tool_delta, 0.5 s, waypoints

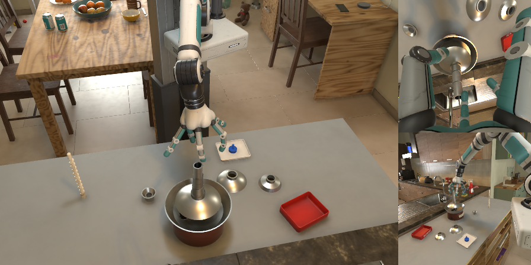R 9 789 810, 16 97 -18, 56 -23 -79, 103, tips 0 -60 146, 113 -37 129, 35 48 147, -35 48 147, -111 -36 131. Base. Camera 1096, 0 67 74, 100 0 0

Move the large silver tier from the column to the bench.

R432509520491501485501t500500500i501499499m500500500r499500500l498499498
